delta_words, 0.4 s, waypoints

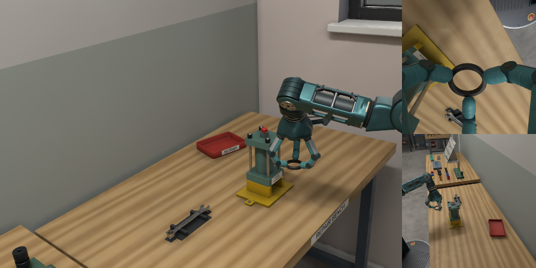R 216 579 1052, 0 100 0, -30 0 -96, 42, tips 0 -31 137, 25 14 136, -25 14 137. Base. Camera 729, -3 41 91, 100 7 0

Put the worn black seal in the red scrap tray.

R left 15 up 73 away 28 ccw 12 close 15t500509495i487493493m514492492 B500500500
